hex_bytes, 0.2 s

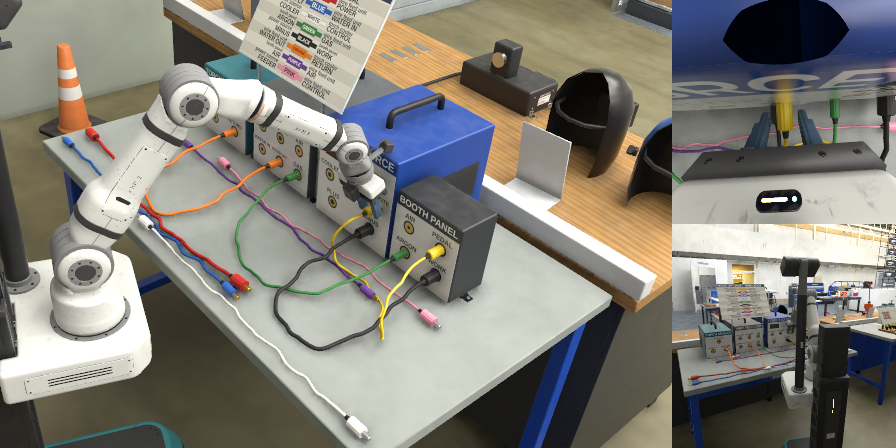R 157 1020 1481, 30 92 27, 67 0 -74, 39. Base. Camera 1162, 4 59 81, 100 -7 0

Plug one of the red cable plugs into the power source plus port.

8008008008008008009D3800800800
